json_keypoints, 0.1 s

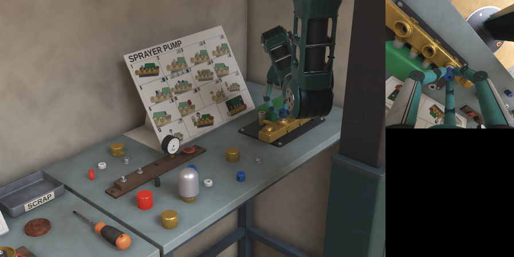R 308 -210 91, 1 -2 -100, -28 96 -3, 17, tips 0 -17 152, 14 8 152, -15 9 152. Base. Camera -550 897 707, 68 -59 -44, -67 -74 -3
{"arm": {"points": [307.9, -206.6, 210.9, 313.7, -227.1, 91.4, 303.3, -192.0, 90.5], "thumb": [0.0, -16.6, 151.8], "index": [13.7, 7.9, 152.1], "middle": [-15.1, 8.7, 152.1]}, "base": [0.0, 0.0, 0.000]}

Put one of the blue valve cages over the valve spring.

{"arm": {"points": [307.0, -202.7, 205.3, 311.6, -219.3, 86.0, 305.5, -198.5, 84.9], "thumb": [0.0, -7.1, 147.5], "index": [0.5, 0.4, 144.9], "middle": [-2.1, 1.3, 145.5]}}
